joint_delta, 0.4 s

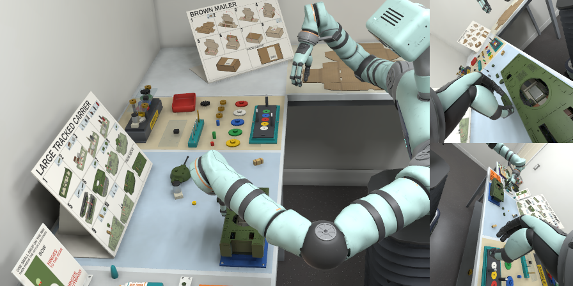R joints 27 70 33 119 154 -130 31, 392 -350 202, 0 0 -100, 53 85 0, 26, tips 12 20 104, 18 59 105, 4 59 106. L joints 79 59 -47 85 134 -89 -20, 579 161 105, 1 -1 -100, -8 100 -1, 15, tips 13 -20 104, 13 -58 105, 5 -37 56. Torso joints 148. Base. Camera 384 1183 919, 17 -84 -52, -99 -14 -9

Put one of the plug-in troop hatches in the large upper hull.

R501500499500499500500501t500500500i500499500m500501499 L444578533524582443427486t500494499i500506499m500500500
